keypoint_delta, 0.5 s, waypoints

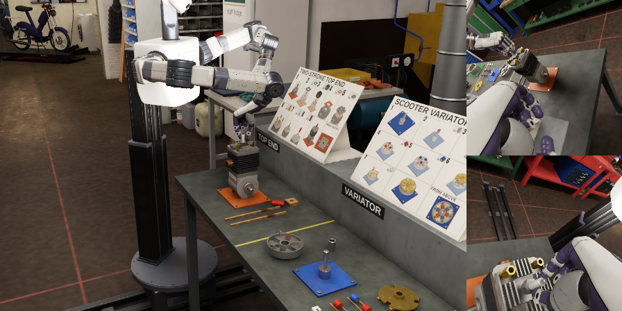R 35 540 1582, 0 100 1, -93 0 38, 1, tips 15 36 125, 16 60 126, 6 44 74, -10 40 66, -21 39 60. L 107 466 1998, -1 100 0, 36 0 93, 15, tips 17 -26 106, 17 -68 107, 7 -43 74, -10 -40 66, -22 -40 59. Base. Camera 787, 0 36 93, 100 1 0

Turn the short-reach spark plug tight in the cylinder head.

R499500498496500499505500498t502515495i503484494m500500497r500500497l500500498 L499500500499500496502500504t500500500i500500500m500500500r500500500l500500500 B500500500
